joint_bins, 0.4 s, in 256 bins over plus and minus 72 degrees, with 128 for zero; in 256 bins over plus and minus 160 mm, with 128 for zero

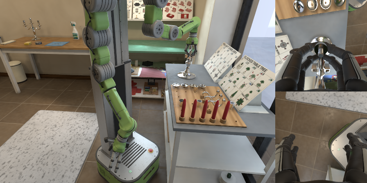R joints 2 -16 8 49 137 65 39, 170 -288 571, -20 -34 -92, -75 66 -8, 126, tips 18 -74 147, 18 74 147, -18 74 147, -18 -74 147. L joints 83 -5 68 40 47 -129 -11, 139 654 958, 1 0 -100, -90 -44 -1, 5, tips 19 10 145, 18 -11 145, -18 -10 146, -18 11 145. Torso joints 801. Base. Camera 701 -674 1379, -57 66 -49, 76 65 -1

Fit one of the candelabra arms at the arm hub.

128 128 128 128 128 128 128 255 128 128 128 128 128 128 128 128 128 128 128 128 128 129 126 128 127 130 126 0 128 128 128 128 128 128 128 128 128 128 128 128 128 128 128 128
